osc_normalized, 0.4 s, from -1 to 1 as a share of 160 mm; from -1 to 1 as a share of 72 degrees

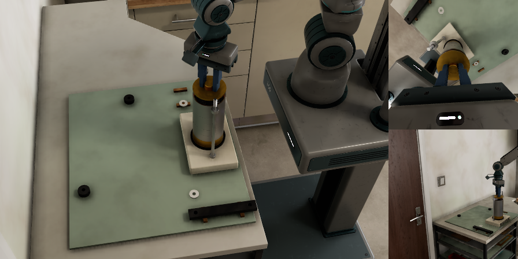R 382 78 238, 0 0 -100, 80 -60 0, 23. Base. Camera 580 893 1059, -13 -63 -76, -98 19 0

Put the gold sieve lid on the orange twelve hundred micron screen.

[0.000, 0.001, -0.095, 0.000, 0.000, 0.000, 0.99, 0.000, 0.000, 0.000]
